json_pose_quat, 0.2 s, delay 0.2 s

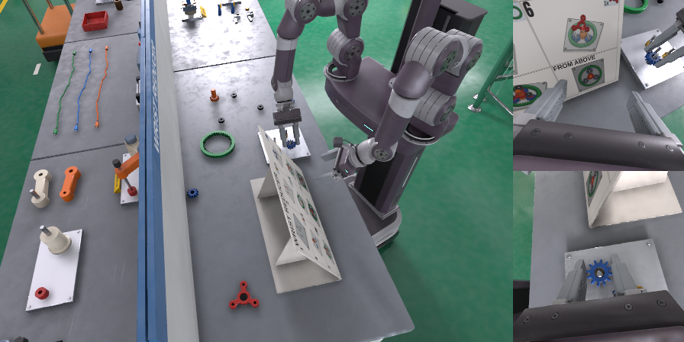R 340 -106 53, 21 62 -76, 95 -32 1, 39. L 356 93 112, 44 -56 -71, -78 -62 1, 94. Base. Camera 873 603 974, -30 -56 -77, -85 52 -4
{"right": {"position": [0.340, -0.106, 0.053], "rotation": [0.201, -0.760, -0.548, -0.285], "gripper": 0.039}, "left": {"position": [0.356, 0.093, 0.112], "rotation": [0.169, 0.833, -0.399, 0.343], "gripper": 0.094}, "base": [0.000, 0.000, 0.000]}

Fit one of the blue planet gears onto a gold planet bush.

{"right": {"position": [0.341, -0.107, 0.052], "gripper": 0.000}, "left": {"position": [0.357, 0.093, 0.112]}}
